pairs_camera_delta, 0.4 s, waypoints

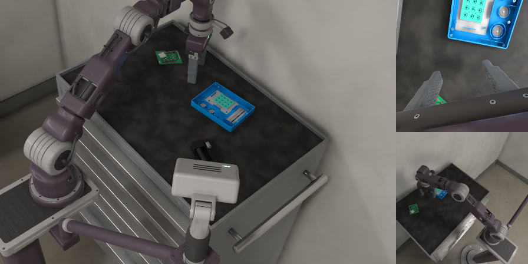R -5 -184 1504, -8 66 75, -29 70 -65, 75. Camera 1061, 9 -66 -75

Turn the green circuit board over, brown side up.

position x=-108 y=-73 z=+57 rotation rx=+2.5 ry=-19.6 rz=-22.2
